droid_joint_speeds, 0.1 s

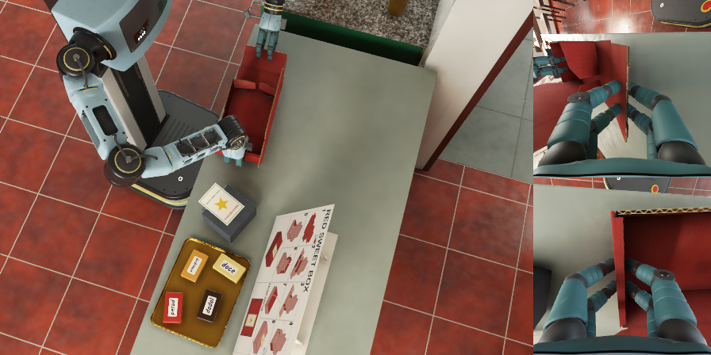R joints 75 41 -100 99 80 -66 -42, 443 -126 49, -3 13 -99, -19 97 13, 3, tips 19 -12 130, 19 7 131, -19 8 131, -19 -11 131. L joints 1 78 -34 116 110 -41 -73, 365 212 69, 14 -69 -71, -15 69 -71, 0, tips 18 6 131, 19 -8 131, -19 -7 131, -19 7 130. Torso joints 758. Base. Camera 834 -701 1685, -16 31 -94, 89 45 0

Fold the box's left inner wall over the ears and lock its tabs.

[0.10, -0.23, -0.12, -0.03, -0.17, -0.23, 0.28, 1.00, 0.000, 0.000, 0.000, 0.000, 0.000, 0.000, 0.000, 0.000, 0.000, 0.000, 0.000, 0.000, 0.56, -0.41, -0.24, 0.23, -1.27, -0.80, 1.25, 1.00, 0.000, 0.000, 0.000, 0.000, 0.000, 0.000, 0.000, 0.000, 0.000, 0.000, 0.000, 0.000, -0.003, 0.000, 0.000, 0.00]
